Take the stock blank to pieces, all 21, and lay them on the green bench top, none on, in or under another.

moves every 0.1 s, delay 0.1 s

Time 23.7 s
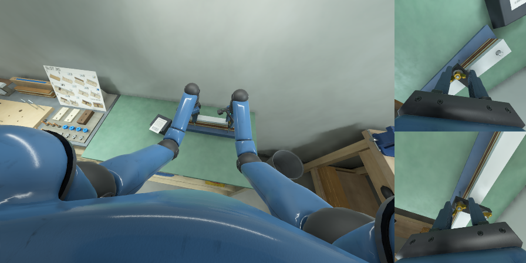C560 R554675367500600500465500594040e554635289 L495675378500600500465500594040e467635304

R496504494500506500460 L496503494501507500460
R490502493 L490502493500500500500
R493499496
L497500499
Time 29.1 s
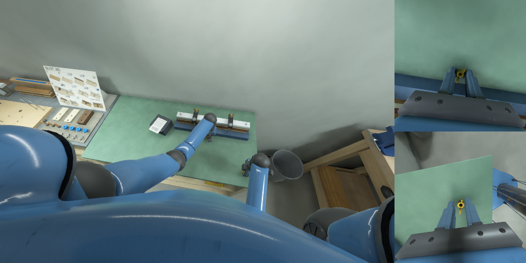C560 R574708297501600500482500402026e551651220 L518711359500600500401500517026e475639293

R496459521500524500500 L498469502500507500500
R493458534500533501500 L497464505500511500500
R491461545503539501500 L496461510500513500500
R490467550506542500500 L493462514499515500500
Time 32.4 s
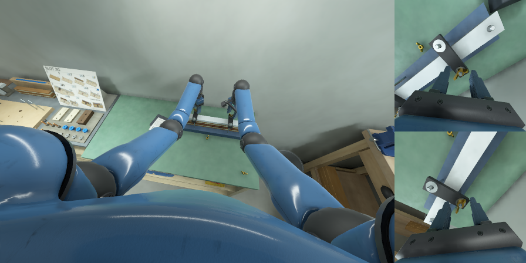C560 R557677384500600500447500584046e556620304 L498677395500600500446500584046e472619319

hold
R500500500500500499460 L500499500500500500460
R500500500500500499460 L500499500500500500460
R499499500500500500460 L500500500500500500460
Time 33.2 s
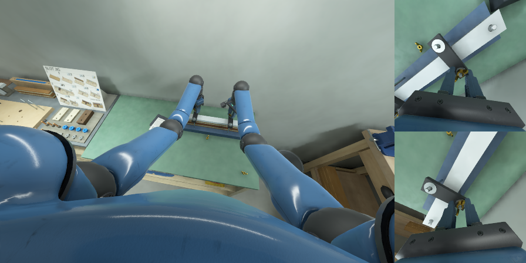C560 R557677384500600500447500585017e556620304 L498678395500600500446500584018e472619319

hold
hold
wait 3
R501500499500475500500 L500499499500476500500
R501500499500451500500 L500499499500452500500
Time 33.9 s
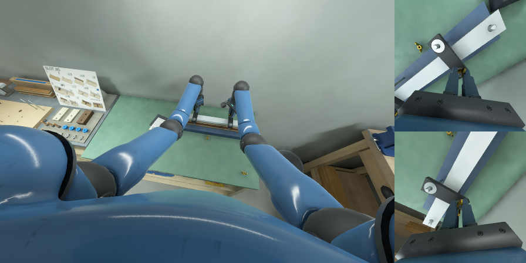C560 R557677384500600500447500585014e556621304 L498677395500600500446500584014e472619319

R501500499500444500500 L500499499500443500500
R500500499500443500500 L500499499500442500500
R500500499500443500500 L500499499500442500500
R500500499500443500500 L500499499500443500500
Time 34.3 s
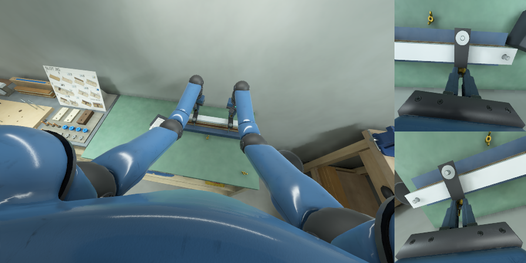C560 R557677384500600500405500531014e556621303 L498677395500600500405500531014e472619319

R500500499500443500500 L501499499501443500500
R500500499500446500526 L501499499501447500526
R500500499500467500500 L501499499500467500500
R500500499500489500500
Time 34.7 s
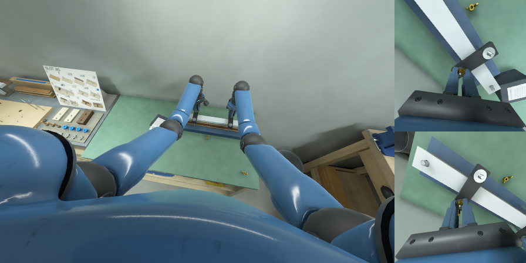C560 R557677384500600500420500440014e556621304 L498677395500600500420500440014e472619319

R500500499500498500500
hold
hold
hold
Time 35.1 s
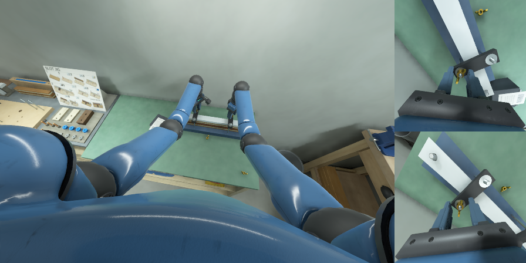C560 R557678384500600500427500432040e556621304 L498677395500600500427499432039e472619319

hold
hold
hold
hold
R509497495 L509497495501500499500
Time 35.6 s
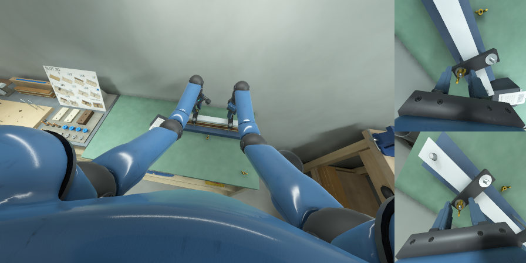C560 R557677384500600500427500432040e556621304 L498677395500600500426500432040e472619319

R517496491 L517496491502500499500
R517497492500503500500 L517497492502503500500
R515498497500506500500 L514498496501505500500
R515500504500507500500 L515499503500506500500
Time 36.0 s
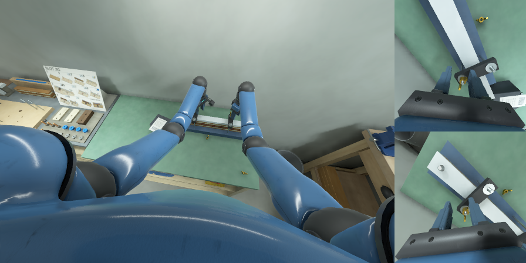C560 R563676381500600500425500434040e558623302 L504676392500600502424502435040e474621317

R515500510500507500500 L516500510500507500500
R512500512500506500500 L512500512500507500500
R506500513500506500500 L505499513500507500500
R495500519500507500500 L496499519500506500500
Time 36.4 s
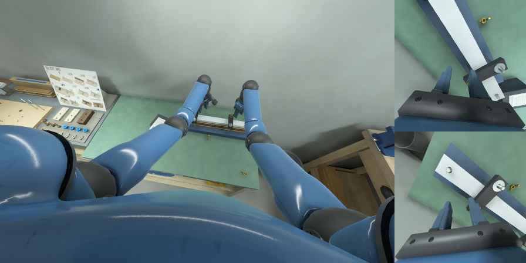C560 R568676384500600500419500441040e562619305 L509676395500600502419501441040e478615321

R486500526500506500500 L486499526500506500500
R483499522500506499500 L483499522501506500500
R485498511500507499500 L485500512501506500500
R486499500501507500500 L486501501500507500500
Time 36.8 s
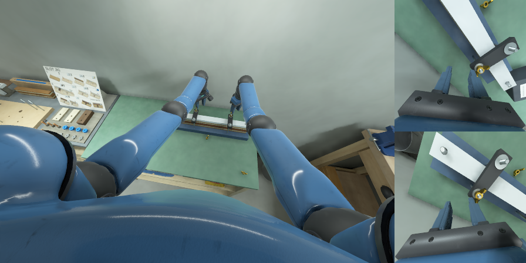C560 R563676393500600499413500451040e559605314 L504676404500600502413501450040e477602329

R483499492501506500500 L484499492500507500500
R485499487500506500500 L486499487500507500500
R491499486500507500500 L490499486500507500500
R499500480500507500500 L499500479500506500500
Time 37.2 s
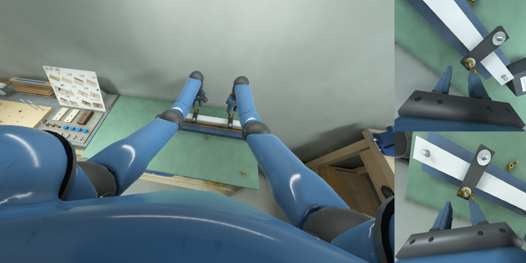C560 R557676390500600500409500460040e556610311 L498676402501600502408501460040e472611325

R508500468500507501500 L508500468500506501500
R512500467499507501500 L513500468500507501500
R513500478499506500500 L513499479500507500500
R516499492500506500500 L515499491500507500500
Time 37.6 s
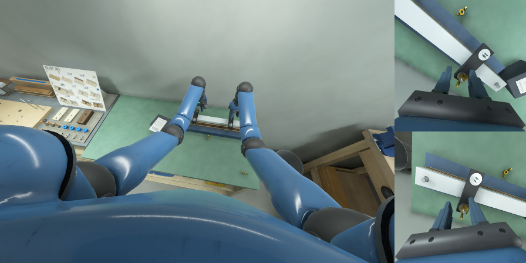C560 R561676379500600500405500469040e558624300 L502676391500600503405501470040e473623315

R519501501500507500500 L519500500499507500500
R517501506500507500500 L518500506499506500500
R513501508499507500500 L512500508500506500500
R506500516499506500500 L506500516500507500500
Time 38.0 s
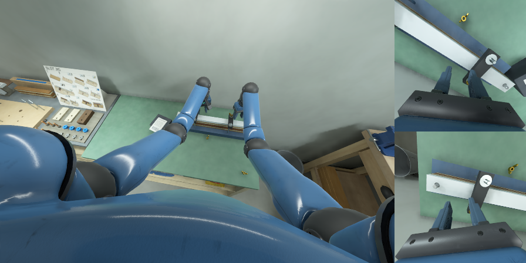C560 R567676380500600500402500479040e561625300 L508676391500600502402501479040e476621316

R499499527500506500500 L500500527500507500500
R495499529501506499500 L495499529501506500500
R492499520501506499500 L492499520501506500500
R489500508500507500500 L489500509500507500500
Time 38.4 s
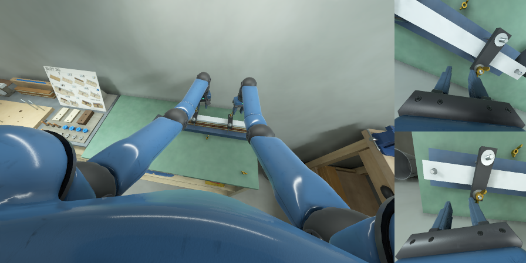C560 R566676390500600500401500489040e560613310 L507676401500600502401500489040e478608325

R483499501500507500500 L483499501500507500500
R481498496501507500500 L481499496501506500500
R484498493501507500500 L485499492501506500500
R489499486500506500500 L490500486500507500500
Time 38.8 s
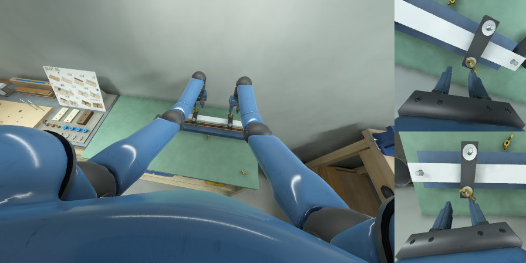C560 R561676390500600500400500498039e557612310 L502676401500600502400500498040e474610325

R494500473500506500500 L493500473500507500500
R497500465500507501500 L497501465500506501500
R502500470500507501500 L502500470499507501500
R508499482500506500500 L508498482499507500500
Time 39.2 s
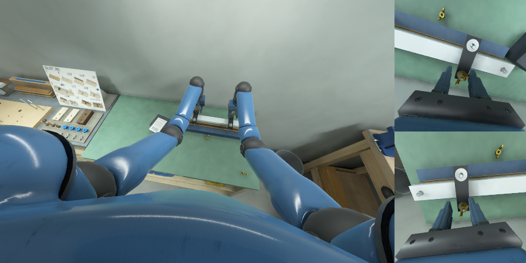C560 R558676379500600501400500510040e557624300 L499676390500600503400500509040e472624314

R515500491499507500500 L515499491499507500500
R519501496499507500500 L519501496500507500500
R516501500499507500500 L517501501500507500500
R513500507499507500500 L513500507500507500500
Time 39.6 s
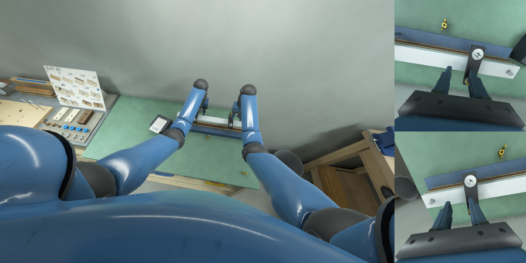C560 R564676376500600500402500520040e559628297 L505676387501600502402500520040e474626312

R512499522500507500500 L512499522500507500500
R509499530500507500500 L510499530500507500500
R503499525501507500500 L503498525500507500500
R495501514501507500500 L495500514500507500500
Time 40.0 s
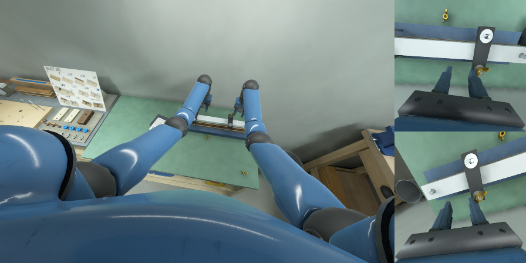C560 R568676385500600500405500530040e561619305 L509675396500600502405500531040e478615321

R486500508500508499500 L486500508501507500500
R481498504500508499500 L481499504501508500500
R482498499501507500500 L482499500500508500500
R484498492501508500500 L484499493500508500500
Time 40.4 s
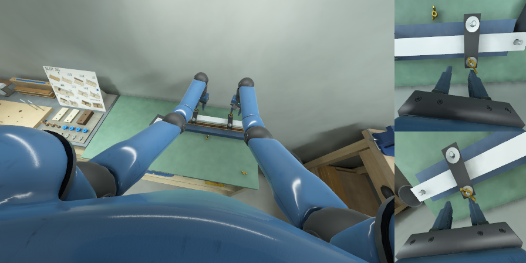C560 R563676388500600499408501540039e558615308 L504676399500600502408499540040e475612323

R482499480500508500500 L483500479500508500500
R482500470500508501500 L483501469500508501500
R489500472500508501500 L488500472500508501500
R498499480499508500500 L497498480500508500500
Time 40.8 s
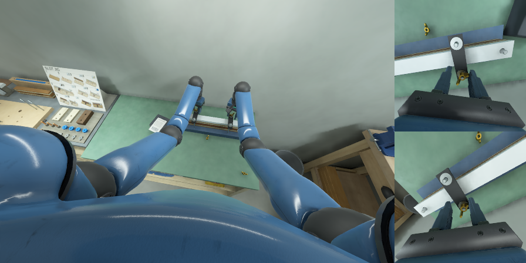C560 R556676379500600501415500552040e556624299 L497676390500600502415499552040e471624314

R507499485499509500500 L508499485499509500500
R514501487499509500500 L515501487499509501500
R514501492499510500500 L515501492500510501500
R514501499500511501500 L514501499500511500500
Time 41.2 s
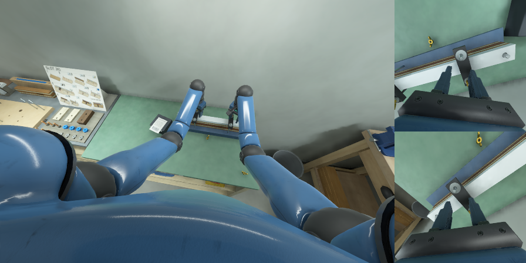C560 R559675374500600500422500562040e557630295 L500675385500600502422499562041e472629310

R519500511500511500500 L519500511500511500500
R523499520500511500500 L523499520500511500500
R516499519500512500500 L516499518500512500500
R504501513500512500500 L504500513500513500500
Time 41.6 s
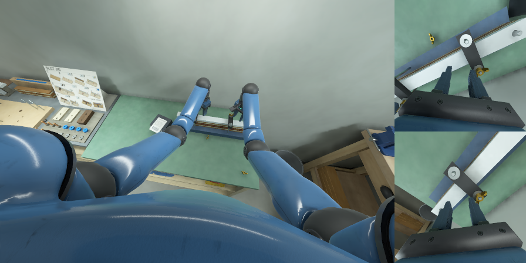C560 R568675379500600500435500576040e561626299 L508675390500600502435498576040e476623315

R493500512500513500500 L494499512500513500500
R487498512500514500500 L487498512500514500500
R485498508501515499500 L485498509501515500500
R484498503501516499500 L483499503501516500500
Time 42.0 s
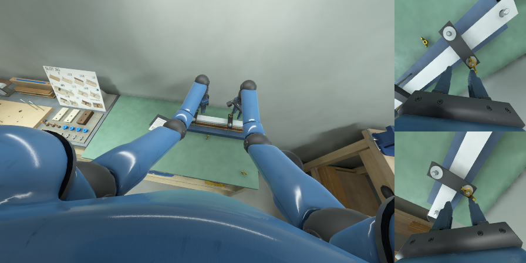C560 R564676384500600500452500588040e559621304 L505675395500600502452499588040e475618319

R474499495500518500500 L474500495500518500500
R468500491500517501500 L469501491500516501500
R484502498500509501500 L485502497499509501500
R505503506500502500460 L505503506498503500460
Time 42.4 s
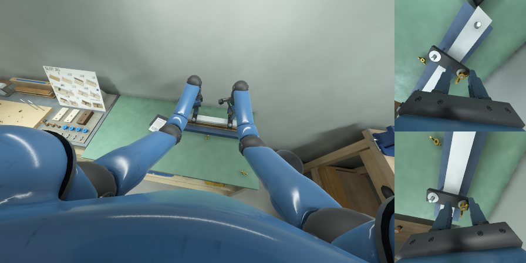C560 R554676382500600500475500597040e554623302 L495676393500600502475498597040e470623316

R510502506500500500500 L510501506
hold
L502500500
hold
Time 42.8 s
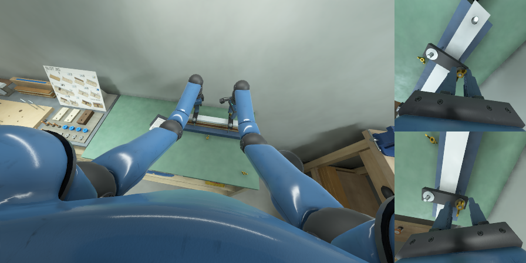C560 R557677384500600500476500597038e555620303 L498676394500600500476500597015e471619319

L500499500500500500500
L500499500
hold
hold
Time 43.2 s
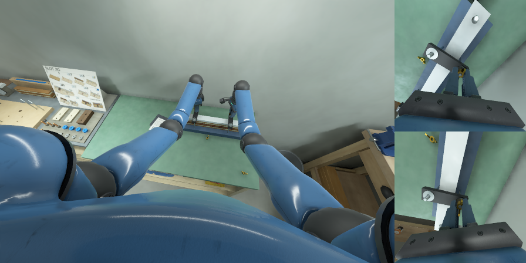C560 R557677384500600500476500597014e556620304 L498676395500600500476500597014e472619319

hold
R500500499500486500500 L500499500500486500500
R500500499500472500500 L500499500500472500500
R500500499500468500500 L500499499500468500500
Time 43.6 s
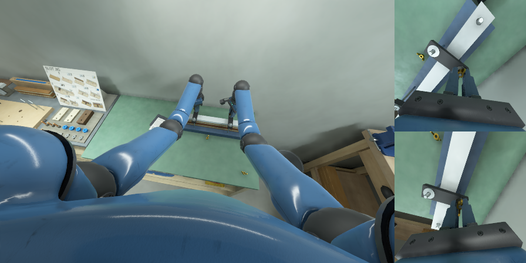C560 R557677384500600500467500595014e556621304 L498676395500600500468500595014e472619319

R500499499500470500500 L500500499500470500500
R500497499500482500500 L500498499500481500500
R500495499499494500500 L500495500
hold
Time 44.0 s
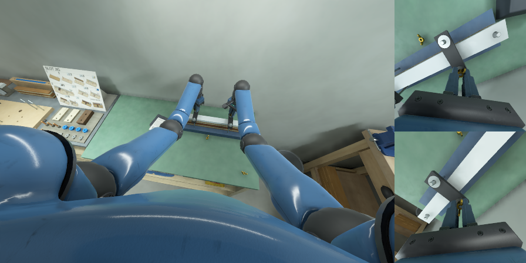C560 R557676384500600501433499574014e556621303 L498676395500600500433500574014e472619319

hold
L500499499
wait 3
R500499499
R500498498
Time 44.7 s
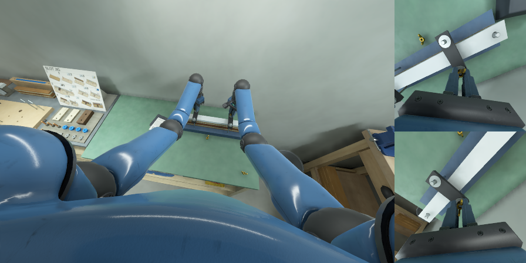C560 R557675384500600500432500574014e556620304 L498675395500600500432500574014e472619319

hold
hold
hold
R500491498 L500490499
R500483497500499500500 L500481497
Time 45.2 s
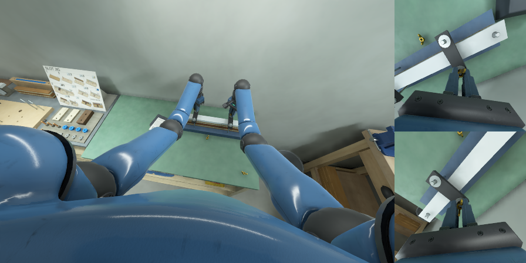C560 R557675384500600500432500574014e556620303 L498675395500600500432500574014e472619319

R504479491500498500500 L499477486500497500500
R509480483500496500500 L499478473500493500500
R516492473500492500500 L499485462503488499500
R521505465500489500500 L499492453506485498500
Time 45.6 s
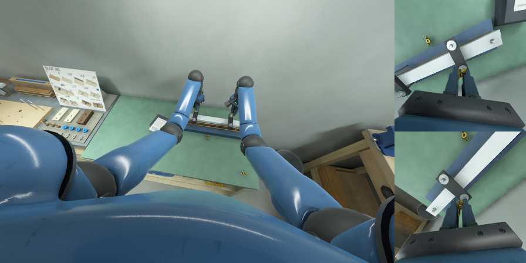C560 R558668381500600500431500572014e557623301 L498667391500600500430500571014e471624315

R524516460500486500500 L499505448505483499500
R525525458499483500500 L499520447501480499500
R524535459499482499500 L499537454497478499500
R522541463500481499500 L499550467493478500500
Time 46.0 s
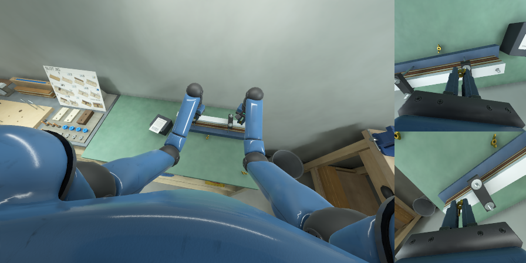C560 R567672366500600501418499558014e561636287 L497666371501600508415497553014e467640296

R518547470500481500500 L500557480493480500500
R515552477499482500500 L500559490496484500500
R510552483500485500500 L500556495499489500500
R506548490501489500500 L500552498
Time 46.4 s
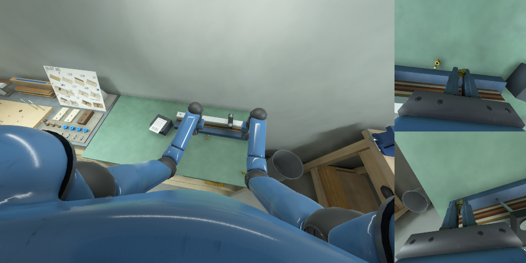C560 R577694350500600500404500529014e562644272 L497692358500600500402500521014e464644286

R502538495500492499500 L500542499
R500524498 L499528500
R500513500501500500514 L499515500501500500514
R500505500501500500512 L500505500501500500512
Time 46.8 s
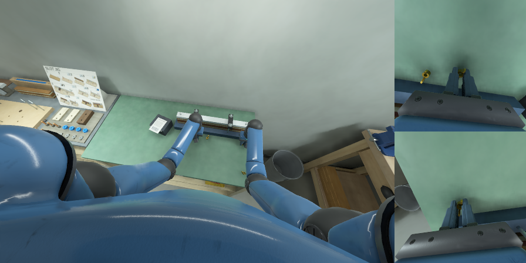C560 R579711347500600500401500516014e562645269 L497711357500600499401500517014e464645285

R500500500500500500500
hold
hold
hold
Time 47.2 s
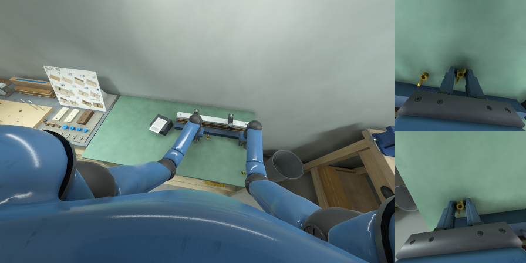C560 R579713347500600500401500517026e562645269 L497712357500600500401500517026e464645285

hold
hold
R500492500 L500491500
R500483500500499500500 L500482500500501500500
R499474500500493500500 L500472500500505500500
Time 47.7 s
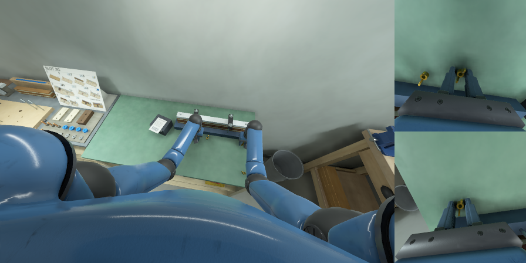C560 R579711347500600500401500517026e562645269 L497711357500600500401500517026e464645285

R497466501500484500507 L500464500500512500507
R493457504500471500500 L499456502500526500500
R488452508500460500500 L499450503499539500500
R482453513499453500500 L499448507500547501500
